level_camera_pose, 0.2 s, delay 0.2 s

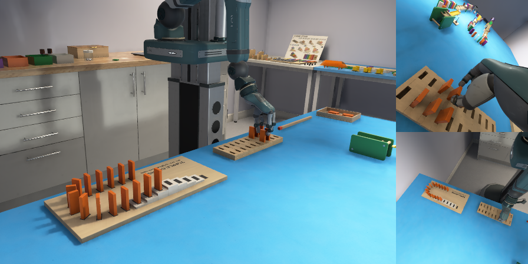R 243 373 1161, 3 100 0, 69 -2 -72, 14, tips 15 27 124, 15 68 125, 7 44 74. Base. Camera 433, 1 31 95, 100 -2 0
R561593540503600500569498428014t500500500i500500500m500500500 B500500500

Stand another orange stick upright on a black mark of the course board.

R561593540503600500569498428005t500507500i500493500
